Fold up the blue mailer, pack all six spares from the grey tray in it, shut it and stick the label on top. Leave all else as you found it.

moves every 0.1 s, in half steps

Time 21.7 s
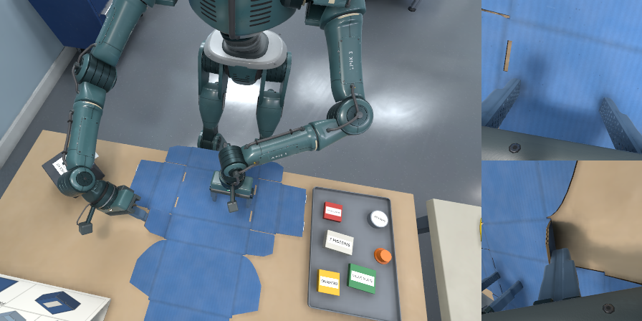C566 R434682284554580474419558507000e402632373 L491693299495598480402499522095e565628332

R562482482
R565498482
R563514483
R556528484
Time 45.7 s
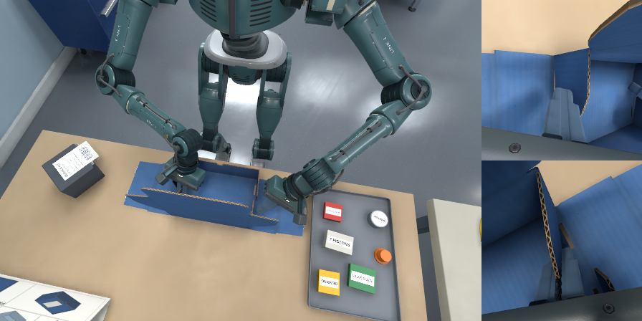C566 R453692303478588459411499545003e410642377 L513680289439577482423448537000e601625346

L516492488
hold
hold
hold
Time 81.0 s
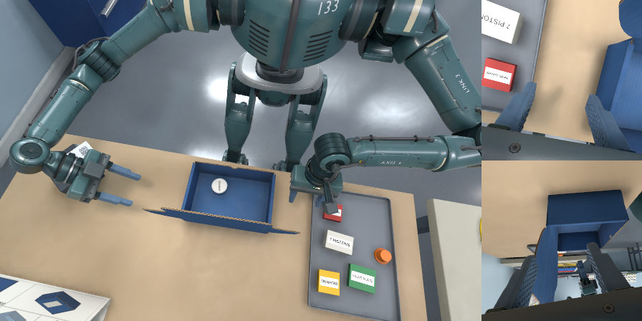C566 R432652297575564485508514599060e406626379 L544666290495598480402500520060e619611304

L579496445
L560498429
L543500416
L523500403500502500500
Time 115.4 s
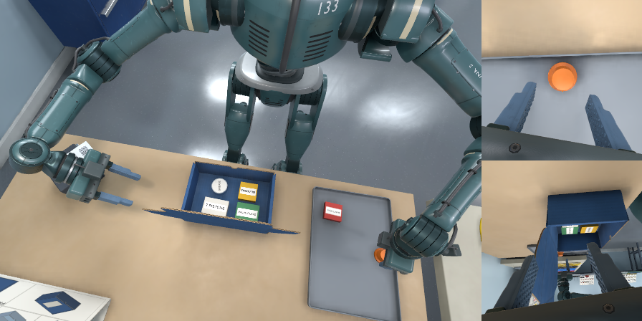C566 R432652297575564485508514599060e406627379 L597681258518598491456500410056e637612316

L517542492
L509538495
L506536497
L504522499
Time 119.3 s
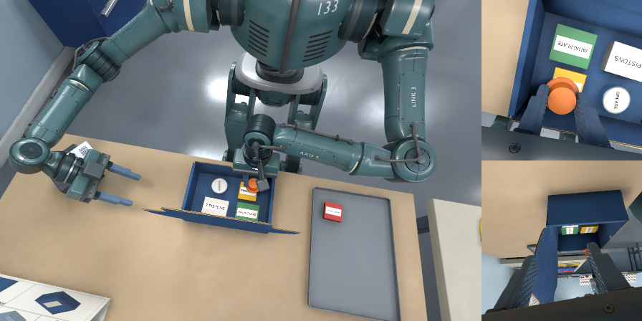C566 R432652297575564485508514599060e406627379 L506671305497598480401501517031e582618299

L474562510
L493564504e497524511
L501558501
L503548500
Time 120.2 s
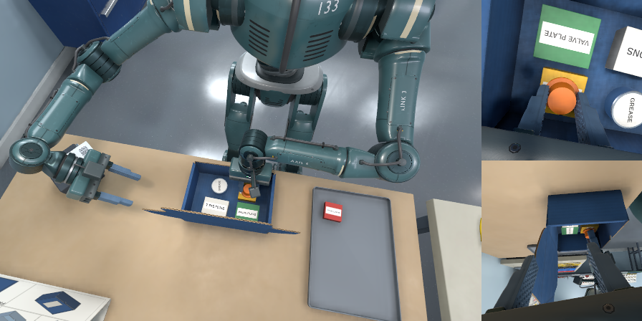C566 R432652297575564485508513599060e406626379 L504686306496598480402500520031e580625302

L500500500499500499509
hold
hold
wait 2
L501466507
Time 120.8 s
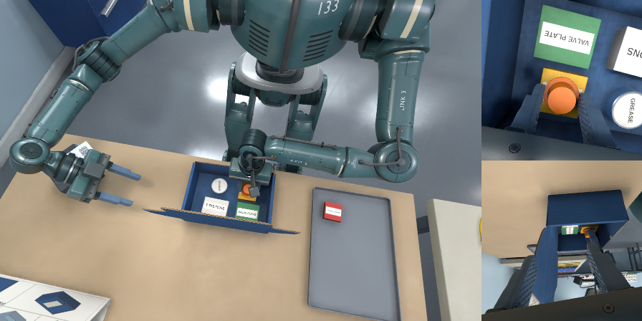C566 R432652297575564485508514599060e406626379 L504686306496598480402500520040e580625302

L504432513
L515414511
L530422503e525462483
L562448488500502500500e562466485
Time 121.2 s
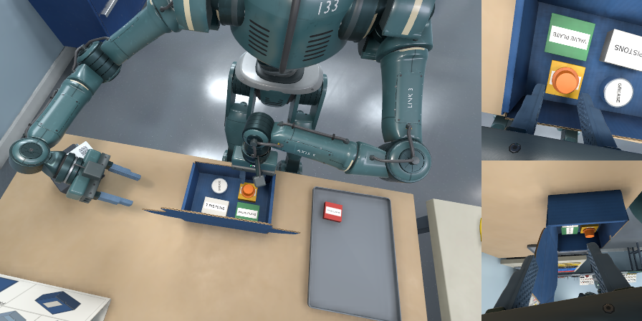C566 R432652297575564485508514599060e406626379 L507670308496598479402500520040e582619299

L589476473
L607492466503504500500
L610496463501504499500
L608498464500504500500
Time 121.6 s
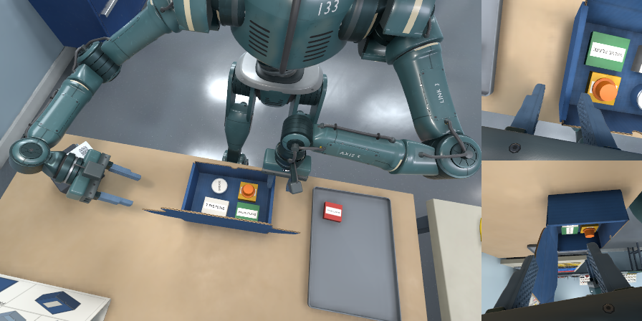C566 R433652297575564485508514599060e406627379 L528667302495598480403500522040e604615300

L608496464500504500500
L608494464501504499500e612468544
L609498466501504499500e606464552
L602514475500504500500
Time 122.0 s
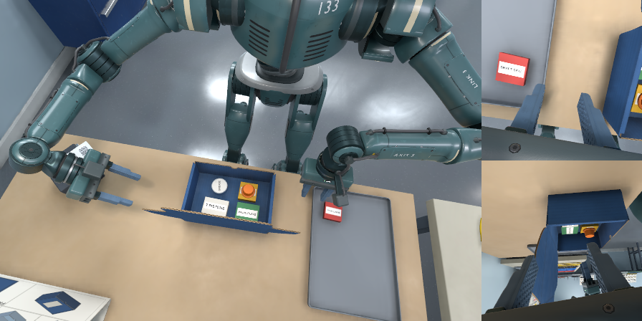C566 R432652297575564485508514599060e406626379 L550666294494598480403500526040e628609309

L595534489
L588558504499502499500
L574568514499504499500
L548548511
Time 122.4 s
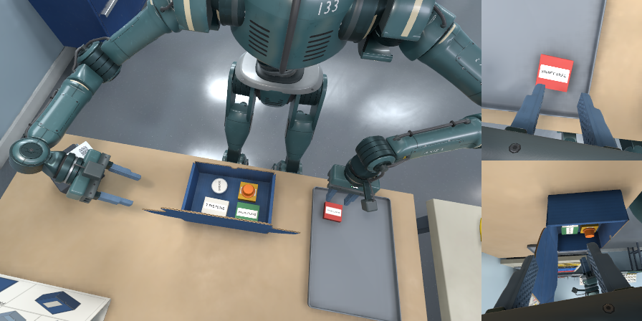C566 R432652297575564485508514599060e406627379 L568676294494598480404500528040e644608322

hold
hold
L497500500
L499502499501500499536
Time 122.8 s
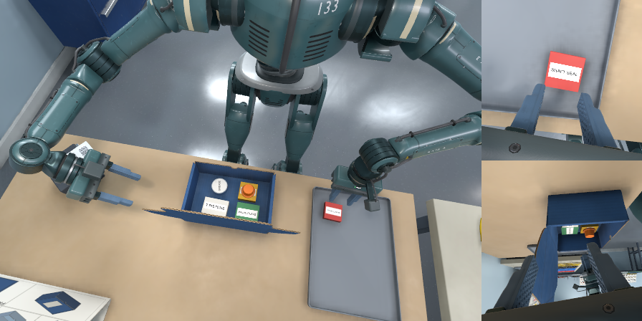C566 R432652297575564485508514599060e406627379 L571679295494598480404500528040e645608324

L497508494
L495514486500498500500
L494520484
L494522484
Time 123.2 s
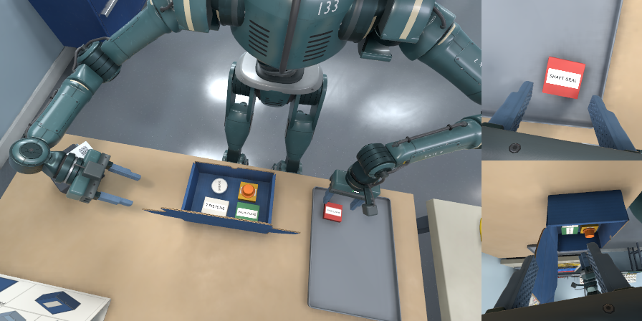C566 R432652297575564485508514599060e406627379 L570681292494598480404500527072e643610322

L495526486
L496532487
L498540489
L498542491
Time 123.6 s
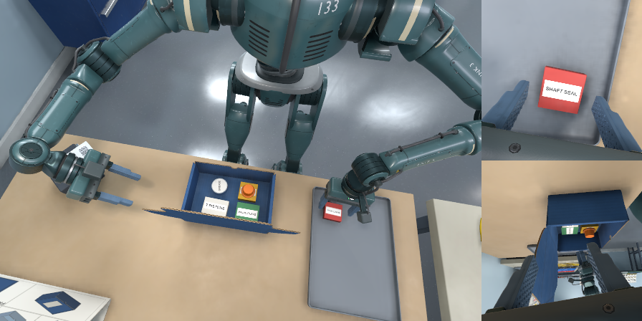C566 R432652297575564485508514599060e406626379 L569688289495598480404500527076e641613321

L497528494
hold
hold
L500500500
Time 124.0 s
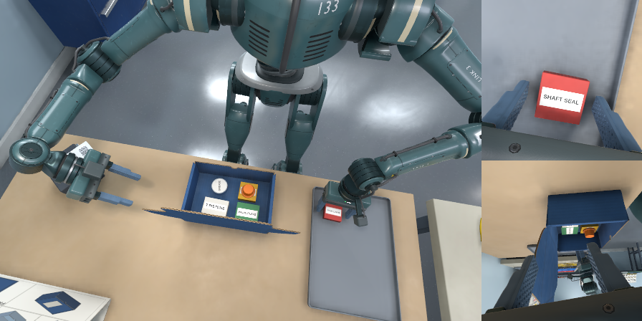C566 R432652297575564485508514599060e406626379 L569691289494598480404500527076e640614321

L500500500500500500469
hold
hold
hold
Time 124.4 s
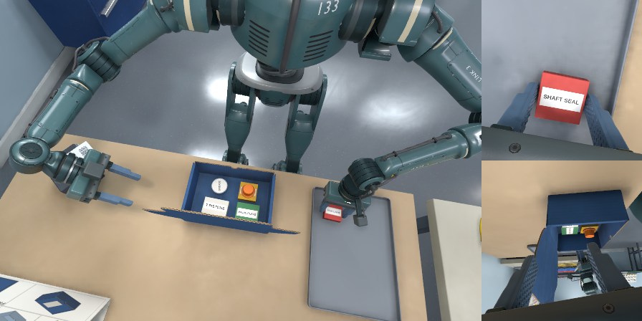C566 R432652297575564485508514599060e406627379 L569691289494598480404500527052e640614321

hold
hold
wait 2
R498502480506502497500 L500472500e506482497
R499504460509504495500 L497444500
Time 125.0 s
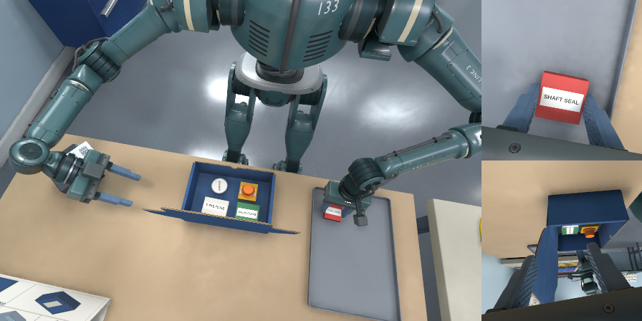C566 R432652296576564485509512599060e407627377 L569690289494598480404500528050e640613320

R500504449510504493500 L485420498
R500504452510504493500 L470410500500498500500
R498504453512504495500 L450408499
R498504453512504495500 L434422498500498500500
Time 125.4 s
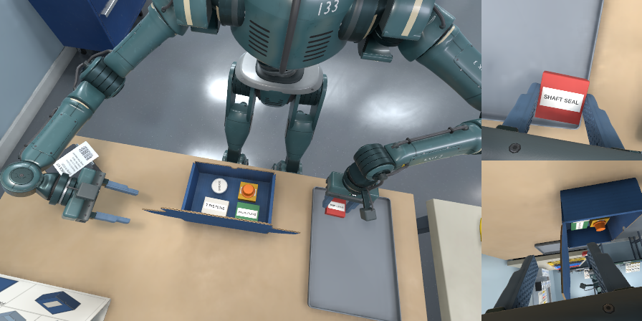C566 R432653286578561488512504599060e412627364 L563672289494598479404500527050e639608317

R498504450512504495500 L412452498500496500500e429498440
R500506452512504492500 L398484500e407508436
R505504458510504493500 L392502500501496499500
R510502464512504495500 L390504500500496500500
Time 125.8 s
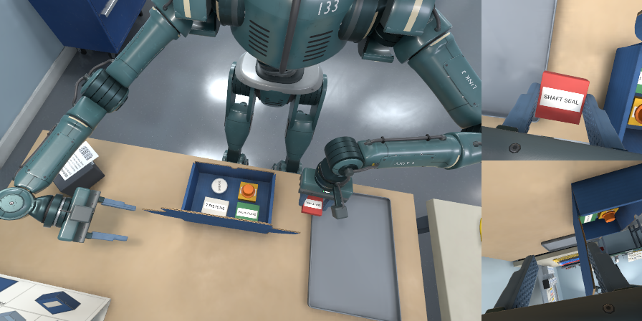C566 R432654276581558491514495599060e418622350 L543666289496598480403501524050e621610304

R519502470 L388504499
R524502476 L390504500499496501500
R529502482500502500500 L390504500e391508477
R535500488 L392506500499496501500e393504486
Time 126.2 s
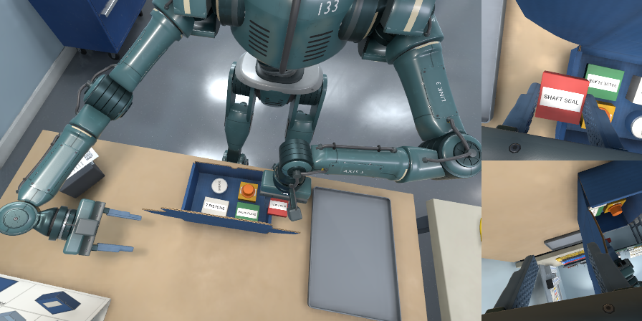C566 R437654271582557492515491598060e423620344 L520667289496598480402501521050e597613298

R539500492 L402514499
R537500493 L419526500501498501500
R523500496 L449548500501498501500
L476566500
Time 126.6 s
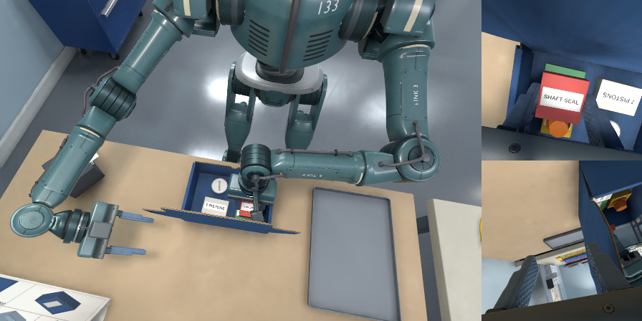C566 R444654269582557492516491598060e423623345 L503672289496598480402500519050e580616298

R501500501 L492570500
L499564499
L503556500e498520507
L501546501
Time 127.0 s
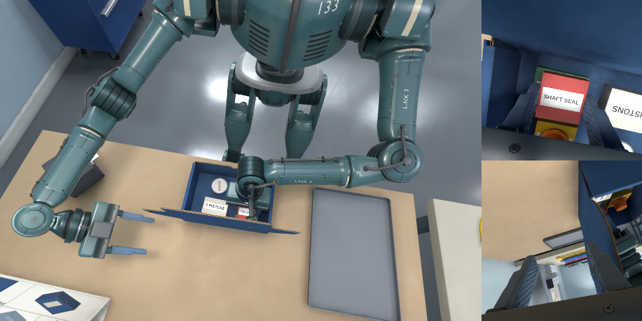C566 R444654270582557492516491598060e423624345 L502686288496598480402500519050e579622300

L500526500
hold
hold
hold
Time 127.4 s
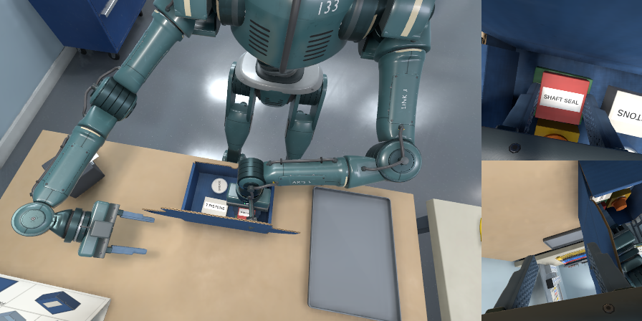C566 R444654270582557492516492598060e423624345 L502688288496598480402500519050e579623301

hold
hold
R499502496
hold
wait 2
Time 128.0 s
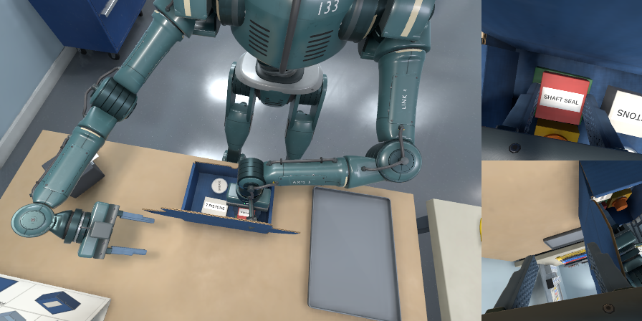C566 R444654269582557492516492598060e423624345 L502688288496598480402500519050e579623301

R502496520490500501500
R505492541479500503500
R504492555471500504500
R510494553471500504500
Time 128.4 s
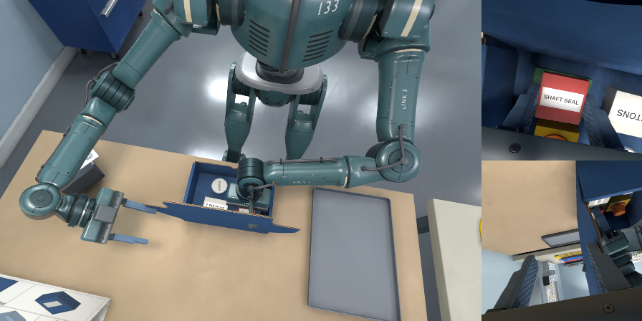C566 R445653276580557484516504599059e417630358 L502688288496598480402500519050e579623301

R520500552483500502500e470518581
R530504548
R543504539
R554504527
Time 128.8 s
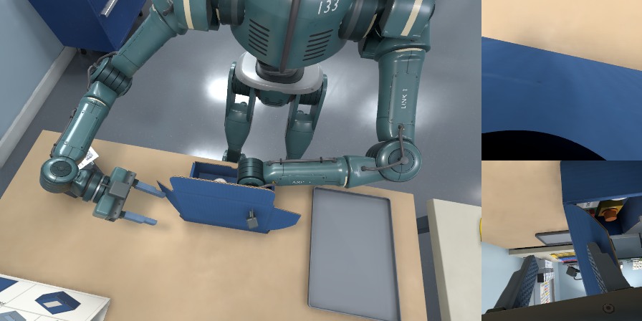C566 R450653286579557480516512598059e413633372 L502688288496598480402500519050e579623301

R559502512
R560502497
R556500482504500499500
R550498471507500499500
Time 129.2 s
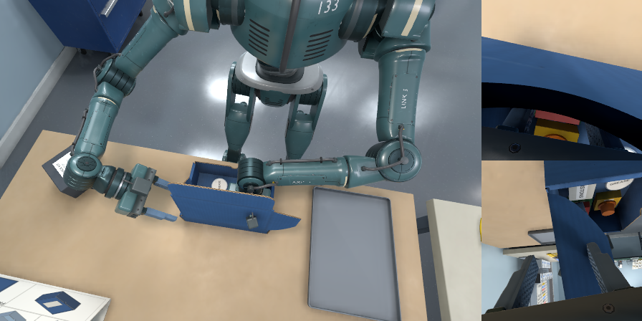C566 R462653287580557481516511598060e414636371 L502688288496598480402500519050e579623301

R531498475
R512500489501500499500
hold
hold
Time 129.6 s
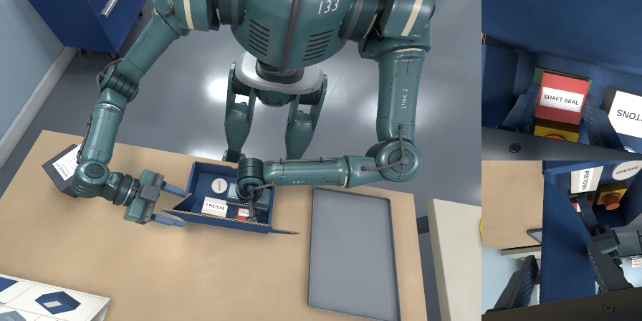C566 R466653284580557482515509598060e417636368 L502688288496598480402500519050e579623301

R500502497
R500502497501500499460 L501512501500500500514
R499500496503500500460 L501510501500500500510
R499498496504500499460 L500506500
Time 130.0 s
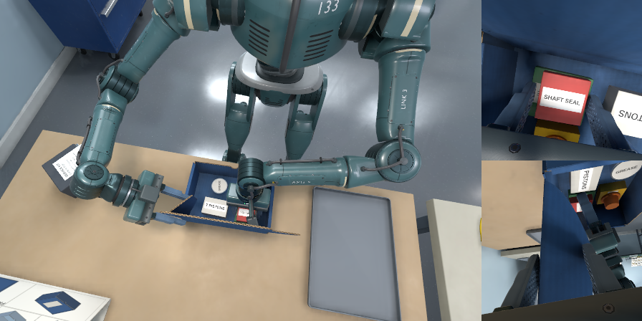C566 R466653284580557483515508599045e417636367 L502689289496598479402500519060e579623301

R500498497504502499460 L500498500
R500498497504502499490 L501492501
R500498497504500499490 L501474504
R502496496504500499490 L503454506
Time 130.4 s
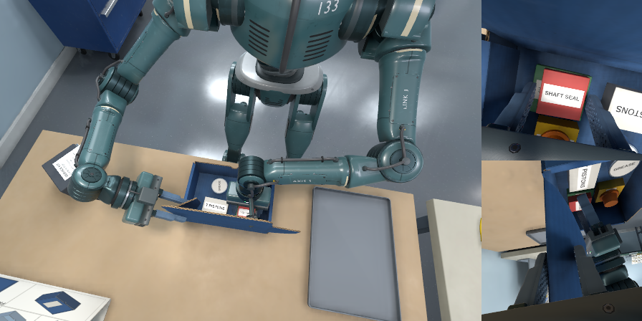C566 R466652283581557485516504599026e417636366 L502685289496598480402500519060e579622300

R503496497503500500490 L502438509
R501498499500500500478 L502432511
L502430511
L501434510
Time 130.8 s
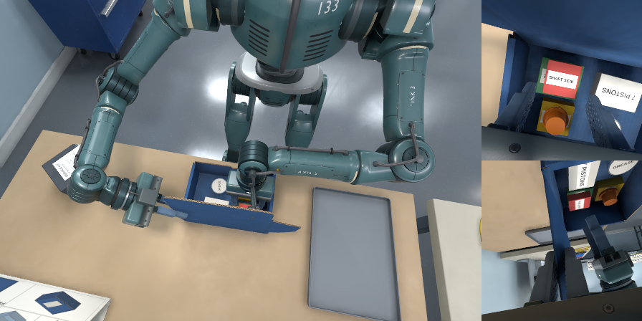C566 R466652283581557485515504599007e417635365 L503671291496598479402500519060e580617298

L501458507
L500486503
hold
hold
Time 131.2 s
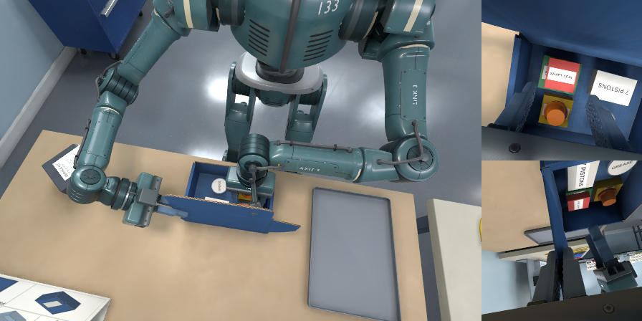C566 R466652283581557486515503599005e417635365 L503667292496598480402500519060e580615298

hold
hold
L537490499506502513460e564496496
L574478501513504529460
L595470498514504536460
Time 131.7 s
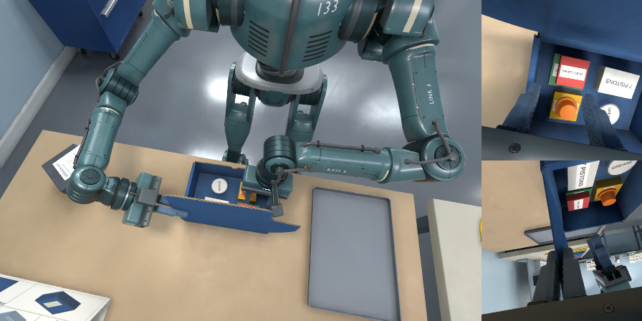C566 R466652283581557486515503599005e417636365 L512664292483597485403486521046e593615297

L592470498515504535460
L587468492515504535460
L584464483518504535467
L582458472518504535500
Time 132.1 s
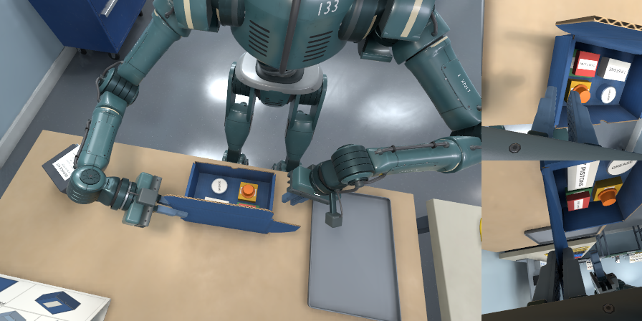C566 R466652283581557486515503599005e417636365 L531657290459591496411460520010e623615307

L574456460518504532500
L555458445518504529500
L531464429517502528500
L501474418514502525500e481500485
